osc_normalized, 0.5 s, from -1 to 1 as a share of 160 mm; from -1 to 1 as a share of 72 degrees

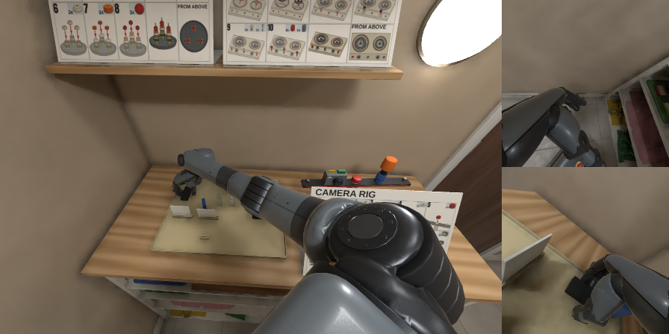R 726 -191 901, 0 0 -100, 70 72 0, 44, tips 17 17 124, 26 77 125, 6 77 125, -13 40 67. L 246 303 626, 26 -76 -60, -49 -64 59, 96, tips 17 13 122, 29 -106 123, 6 -107 125, -18 -107 121. Base. Head -40 42. Camera 115 -54 1556, 57 -48 -67, -64 -77 0

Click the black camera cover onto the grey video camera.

[-0.003, -0.002, -0.003, 0.000, 0.000, 0.000, 0.26, 0.000, 0.029, 0.000, -0.001, -0.028, 0.000, 0.000, -0.028, 0.001, 0.000, 0.000, 0.000, 0.000, 0.000, 0.000, 0.000, 0.000, 0.000, -1.00, 0.000, 0.000, 0.000, 0.000, 0.000, 0.000, 0.000, 0.000, 0.000, 0.000, 0.000, 0.000, 0.000, 0.000, 0.000, 0.000, 0.000]
